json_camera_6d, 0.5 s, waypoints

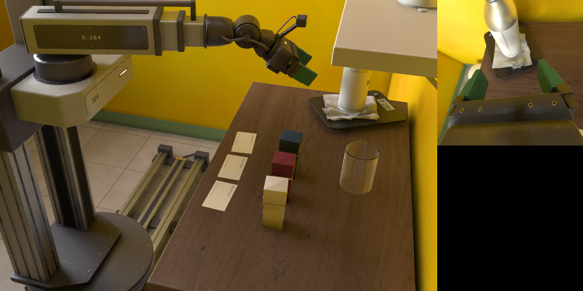R 224 -196 1242, 85 45 28, -2 57 -82, 94. Base. Camera 680, 0 -82 -57
{"arm": {"position": [0.224, -0.196, 1.242], "rotation": [0.532, -0.691, -0.490, -0.024, 0.566, -0.824], "gripper": 0.094}, "base": [0.000, 0.000, 0.000]}

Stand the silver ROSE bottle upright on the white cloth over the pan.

{"done": true}
